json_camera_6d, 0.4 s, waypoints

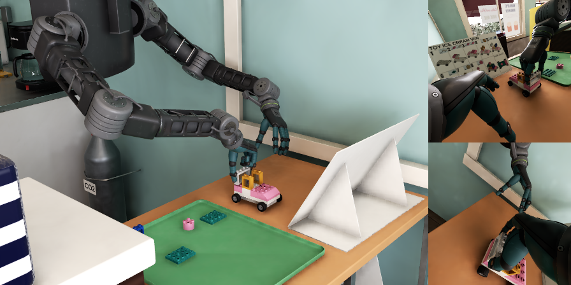R 87 99 1760, 4 94 33, 65 -28 71, 37, tips 17 12 125, 17 84 126, 7 45 63, -10 43 56. L 176 18 1890, -24 97 2, -49 -14 86, 96, tips 15 12 123, 21 -106 124, 4 -106 125, -13 -107 122. Base. Camera 776, -3 -94 -34
{"right": {"position": [0.087, 0.099, 1.760], "rotation": [-0.758, -0.192, 0.623, 0.651, -0.276, 0.707], "gripper": 0.037, "thumb": [0.017, 0.012, 0.125], "index": [0.017, 0.084, 0.126], "middle": [0.007, 0.045, 0.063], "ring": [-0.010, 0.043, 0.056]}, "left": {"position": [0.176, 0.018, 1.890], "rotation": [-0.837, -0.195, -0.511, -0.493, -0.136, 0.860], "gripper": 0.096, "thumb": [0.015, 0.012, 0.123], "index": [0.021, -0.106, 0.124], "middle": [0.004, -0.106, 0.125], "ring": [-0.013, -0.107, 0.122]}, "base": [0.000, 0.000, 0.000]}

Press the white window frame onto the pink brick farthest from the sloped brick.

{"right": {"position": [0.087, 0.100, 1.760], "rotation": [-0.758, -0.192, 0.623, 0.651, -0.276, 0.707], "gripper": 0.022, "thumb": [0.019, 0.047, 0.117], "index": [0.019, 0.048, 0.117], "middle": [0.007, 0.045, 0.063], "ring": [-0.010, 0.043, 0.056]}, "left": {"position": [0.191, 0.043, 1.828], "rotation": [-0.966, -0.229, -0.117, -0.050, -0.278, 0.959], "gripper": 0.096, "thumb": [0.015, 0.012, 0.123], "index": [0.021, -0.106, 0.124], "middle": [0.004, -0.106, 0.125], "ring": [-0.013, -0.107, 0.122]}, "base": [0.000, 0.000, 0.000]}
